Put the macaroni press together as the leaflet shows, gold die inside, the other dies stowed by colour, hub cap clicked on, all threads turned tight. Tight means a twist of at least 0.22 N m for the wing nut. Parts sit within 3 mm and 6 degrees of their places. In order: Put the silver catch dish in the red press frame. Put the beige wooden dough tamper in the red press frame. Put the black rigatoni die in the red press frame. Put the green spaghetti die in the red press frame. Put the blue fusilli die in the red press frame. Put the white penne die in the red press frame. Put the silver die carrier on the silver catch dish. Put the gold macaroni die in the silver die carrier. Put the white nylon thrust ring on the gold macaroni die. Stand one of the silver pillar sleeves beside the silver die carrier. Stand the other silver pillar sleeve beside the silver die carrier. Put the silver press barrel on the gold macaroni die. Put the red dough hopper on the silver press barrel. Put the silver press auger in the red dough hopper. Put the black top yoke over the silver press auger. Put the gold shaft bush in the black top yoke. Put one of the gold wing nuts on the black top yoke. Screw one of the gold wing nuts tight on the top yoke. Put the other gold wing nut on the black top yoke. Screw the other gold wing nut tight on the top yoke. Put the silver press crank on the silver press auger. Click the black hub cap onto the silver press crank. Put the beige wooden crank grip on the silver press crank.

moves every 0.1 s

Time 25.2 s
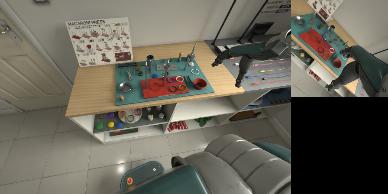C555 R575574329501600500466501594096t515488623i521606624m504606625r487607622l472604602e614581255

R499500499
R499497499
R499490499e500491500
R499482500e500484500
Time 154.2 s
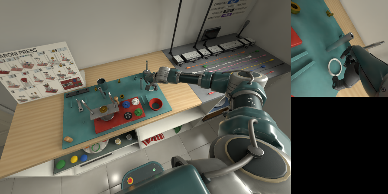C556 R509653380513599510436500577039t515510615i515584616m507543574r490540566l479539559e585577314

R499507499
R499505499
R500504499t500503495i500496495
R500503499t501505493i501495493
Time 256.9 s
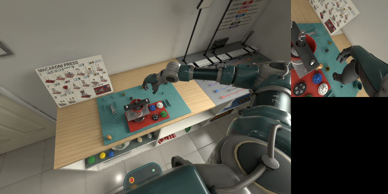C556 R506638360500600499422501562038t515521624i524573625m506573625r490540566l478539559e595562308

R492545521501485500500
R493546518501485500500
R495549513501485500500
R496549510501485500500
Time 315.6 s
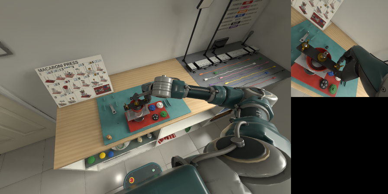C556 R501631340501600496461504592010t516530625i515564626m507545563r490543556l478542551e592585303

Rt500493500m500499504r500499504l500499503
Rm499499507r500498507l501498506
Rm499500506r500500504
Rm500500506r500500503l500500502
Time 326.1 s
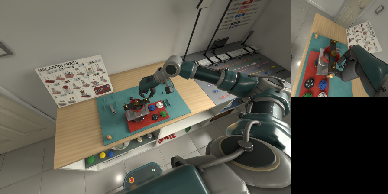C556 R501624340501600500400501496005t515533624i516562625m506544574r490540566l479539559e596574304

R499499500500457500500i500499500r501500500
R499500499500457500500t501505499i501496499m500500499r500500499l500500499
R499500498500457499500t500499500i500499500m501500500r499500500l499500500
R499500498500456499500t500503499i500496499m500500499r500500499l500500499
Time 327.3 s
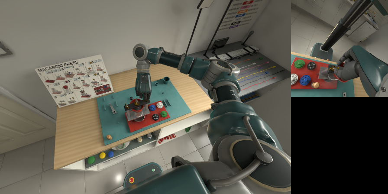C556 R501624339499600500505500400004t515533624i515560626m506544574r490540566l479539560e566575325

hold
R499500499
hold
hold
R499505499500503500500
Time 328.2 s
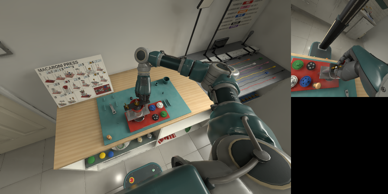C556 R500629339500600499495499400004t515533624i515561626m506544574r490540566l479539560e567577324

R499503499500524500500
R500501499501527500500
R500501498501528500500
R500501498500528501500
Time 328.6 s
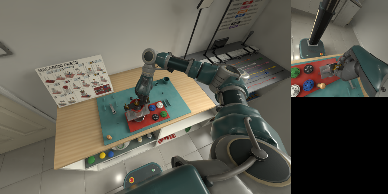C556 R500630339500600500463500407006t515532624i515562626m506544575r490540566l479539560e575577320

R499500499500528501500
R499500499500528500500
R499500499500528500500t503502500e522494487
R499500499500528501500i500499499
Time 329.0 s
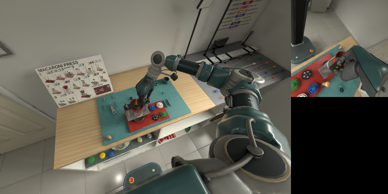C556 R500630339500600500425500433006t513532624i516562626m506544574r490540566l479539560e583576315

R499500499500528501500
R499500499500528500500t504502500
R499500498501528500500i500498500
R499500498501528501500t503503500i499499500
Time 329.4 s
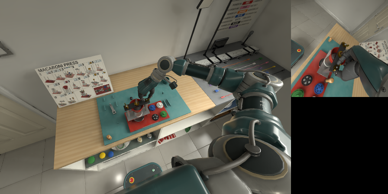C556 R500630340500600500405500469006t514532625i516561625m506544574r490540566l479539560e591574309

R499500498500528501500t502507498i500495499m500500498r500500499l500500499
R499500499500528500500t502508498i500494498m500500497r500500497l501500497
R499500499500529500500t503506499i500496499m500500497
R499500499500529500500i500497499m500500497r500500497l500500497
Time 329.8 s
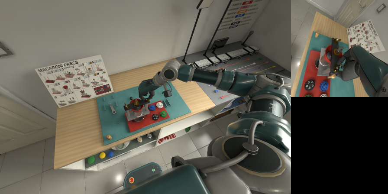C556 R500630340501600500400500510006t511532624i516561625m506544572r490540564l479539557e596572305

R500500500500529500500t504505499i500498499r500501498l500501499
R500500500500529500500t505504499
R499500500500527500500t505503500i499499500r499500500l500500501
R499500500501521500500t506504499i500497499m500500501e501500499
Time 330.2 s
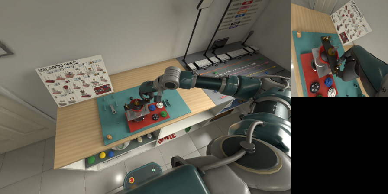C555 R500630340501600500412501548006t509531624i517561625m506544570r490541562l479540556e598572303

R500499500501515500500t507507499i500495499m500500499l500500499
R500500500500511500500t507507499i499496499r500501499
R500500500500510500500m500500498r500501498
R500500500500510500500
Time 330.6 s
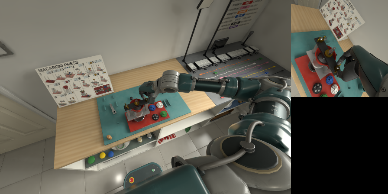C555 R500630340500600500422500563006t507531624i517561625m507544569r490541561l478540555e598572303

R501500500500510499500t508506499i499497499
R501500500500511499500t508505499i499498499
R501500500501511499500t508504500m500500501r500500501l501500501
R501500500501510499500m500500502r500500502
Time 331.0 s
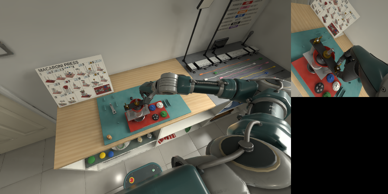C556 R500630340500600500432500573006t506531624i517561625m507544569r490541561l479540555e597574303

R501499500500510499500t509507499i499496499m500500501r500500501
R501499500500511500500t509508499i499495499m500500499r500500499l500500499
R500500499500499500500m500500498r500500498
Rm500500498l500501498
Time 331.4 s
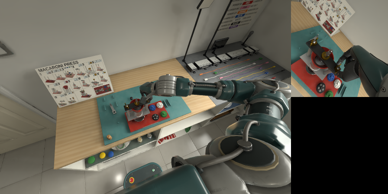C556 R500630340499600500438500578006t506532624i517560625m507544569r490541561l479540555e597575303

Rm500500498r500501498
hold
hold
R500500500501493499500
R501499500501486498500t509505500i500497499m500500501r500500501l501499501
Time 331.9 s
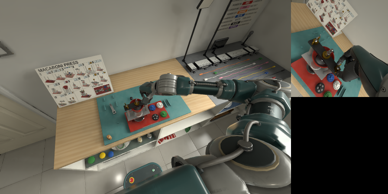C556 R500630340500600501432500574006t507532624i516560625m507544567r490542559l478541554e597575303

R501498500501483498500t508501500i499501499m500500502r500498503l500500502
R500495500500484499500t506498500i498504500m500498505r500498504l501498503
R499491499500489500500t505497500r500500502l501498503
R499488499500495500500i498504500m500499504r500500502l500498503
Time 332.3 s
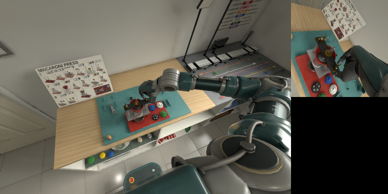C556 R500629340502600501418501557009t513529624i515564626m507542571r490540563l479539557e598572303

R499487498t504499500i499502500r500500502l500500502
R499489498m500501502
R499493498t500501500i500499500r500500502l500501501
Rt499500500i500499500
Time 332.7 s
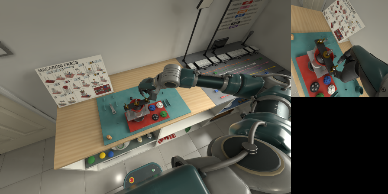C556 R500625340502600501417501556011t516528624i515566626m507543573r490540565l479539559e598570303

hold
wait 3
R498500499
hold
hold
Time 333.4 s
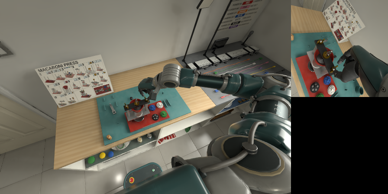C556 R500625340502600500417501556011t515529624i515565626m507543574r490540566l478539559e598571303

hold
R500494498
R499486498
R499478498
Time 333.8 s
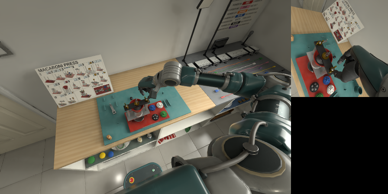C556 R500621340501600501417501556011t515528624i515565626m507543574r490540566l478539559e598570303

R499475498
R499478499
R499484499
R499492498
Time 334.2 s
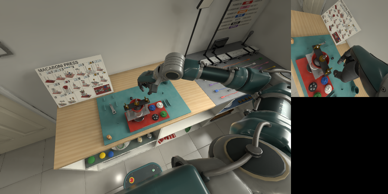C556 R500613340501600501417501556011t515528624i515565626m507543574r490540566l478539559e598567304

hold
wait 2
Rt500499500i500502500m499501501
Rt499491502i500512502m499501510
Rt499476502i503526502m498513534
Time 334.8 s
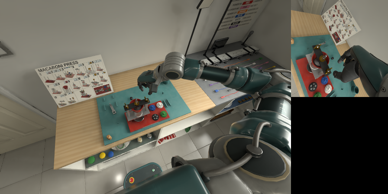C556 R500613340502600501417501556020t515523626i515573627m506543581r490540566l478539559e598567304

Rt500469500i507533499m499543547
Rt501469497i505525497m499557537
Ri506515497m502542516
Rm502523501
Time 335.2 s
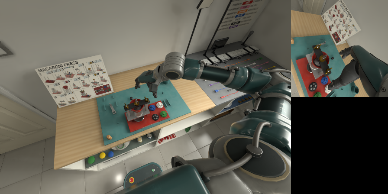C556 R500613340502600500417501556096t515489623i522605625m506598626r490540566l478539559e598567304

Rm501510499
Rt500499500
Rm500503500
hold
hold
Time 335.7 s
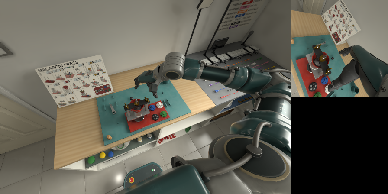C556 R500613340502600500417501556096t515487623i524605625m506606625r490540566l478539559e598567304

B502504500
B507515501
B514530501
B520540501
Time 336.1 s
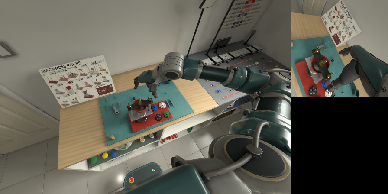C556 R498613340501600501417501556096t515487623i524604625m506606625r490540566l478539559e598567304

B521542501
B517535501
B510520501
hold
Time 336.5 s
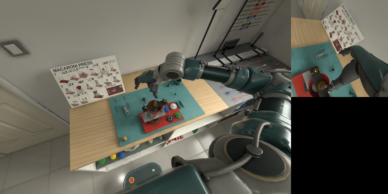C556 R501613340502600501417501556096t515487623i524604625m506606625r490540566l478539559e602567303

hold
hold
hold
hold
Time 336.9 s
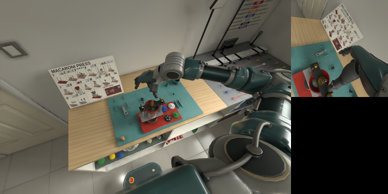C556 R499613340501600500417501556096t515487623i524604625m506606625r490540566l478539559e598567304

hold
hold
hold
hold
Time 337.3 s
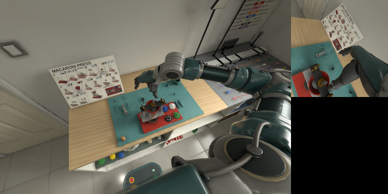C556 R500613340502600501417501556096t515487623i524604625m506606625r490540566l478539559e598567304

hold
hold
Re502492500
Re502486501
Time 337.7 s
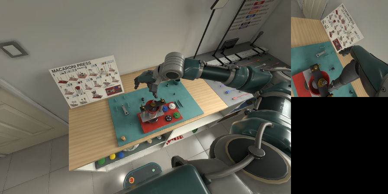C556 R500613340502600501417501556096t515487623i524604625m506606625r490540566l478539559e598566304

Re502483501
Re501485501
Re501485501
R500500498e502485500
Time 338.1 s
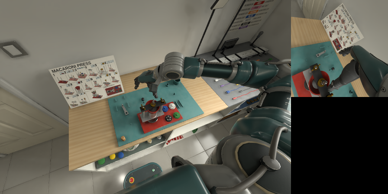C556 R500613340502600501417501556096t515487623i524604625m506606625r490540566l478539559e599559305

Re502483500
Re500484501
Re500486501
hold
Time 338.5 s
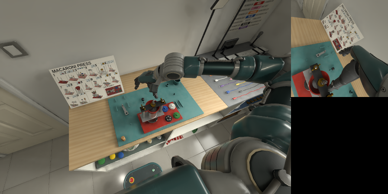C556 R500613340502600501417501556096t515487623i524604625m506606625r490540566l478539559e599554306

hold
hold
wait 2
R500499499
hold
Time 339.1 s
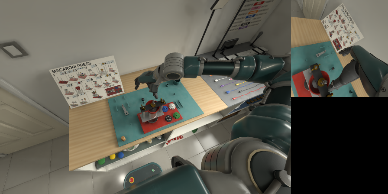C556 R500613340502600501417501556096t515487623i524604625m506606625r490540566l478539559e599553306

hold
R499500498
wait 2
R493502499499497500500t500505501i500495500m500495500
R486505501499493501500t500511501i500489500m500489500
R476514503498487501500t500513501i500490500m500488500
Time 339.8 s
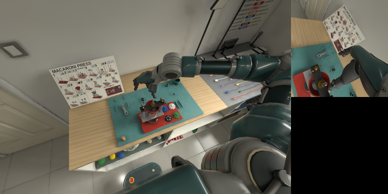C556 R498614340501600500416501554096t515490624i524600626m506603625r490540566l478539559e596553308

R469523503497482501500t500511501i500493499m500488500
R463528504496478502500i500492499m500488500
R461530504496476502500i500489500m500488500
R463534504496476502500t500503498i500489500m500488500
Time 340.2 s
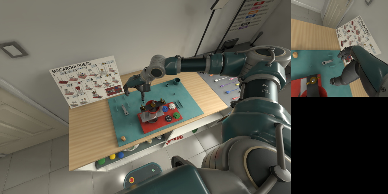C556 R482625342500600493403501524067t515504625i524585625m506585625r490540566l478539559e583558319

R466537503496476501500t500507499i500488500m500488500
R471541503496476501500t500510500i500488500m500489500
R475544502496475500500t500512500i500495500m500495500
R480546501496475500500t500511500i500496500m500496500e454535508
